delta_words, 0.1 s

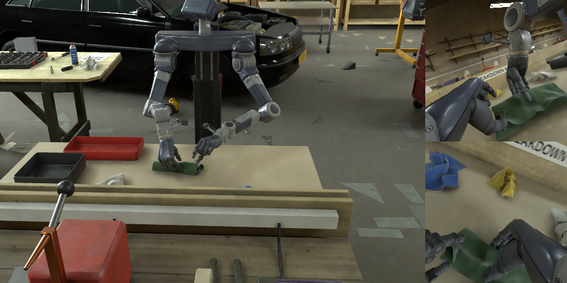R -164 889 1627, 33 92 21, -15 27 -95, 41, tips 11 -7 124, 21 49 125, 4 48 126, -13 50 121, -27 49 109. L -81 862 1661, -54 68 -51, 23 69 68, 36, tips 15 -11 124, 14 -82 125, 6 -43 74, -10 -40 66, -21 -39 60. Base. Camera 1744, 0 43 90, 100 1 0

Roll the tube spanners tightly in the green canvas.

R right 0 close 1t500500500i500500500m500500500r500499500l500501500 L left 5 up 2 tipaway 1 close 1t500500500i500500500m500500500r500500501l501500500
